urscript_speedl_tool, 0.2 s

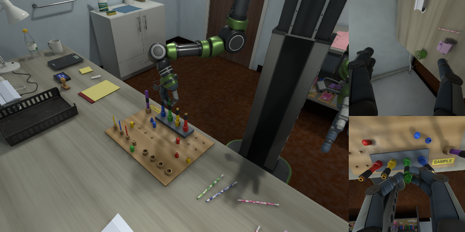R -27 629 840, 0 100 0, -71 0 71, 11, tips 0 -15 146, 12 13 147, -12 14 147. L 365 369 352, -52 51 -69, 31 86 41, 126, tips 0 75 145, 12 -74 147, -12 -74 147. Base. Camera 775, 0 65 76, 100 1 0

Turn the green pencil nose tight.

speedl(in_tool([-0.001, 0.001, 0.004, -0.03, -0.02, 2.12]), a=5) # right
rq_move(241) # right
set_thumb([0.000, -0.005, -0.004]) # right
set_index([0.000, -0.021, 0.000]) # right
set_middle([0.000, 0.017, -0.002]) # right
speedl(in_tool([0.000, 0.000, 0.000, 0.00, 0.00, 0.00]), a=5) # left
rq_move(0) # left
set_thumb([0.000, 0.000, 0.000]) # left
set_index([0.000, 0.000, 0.000]) # left
set_middle([0.000, 0.000, 0.000]) # left
set_base([0.000, 0.000, 0.00])
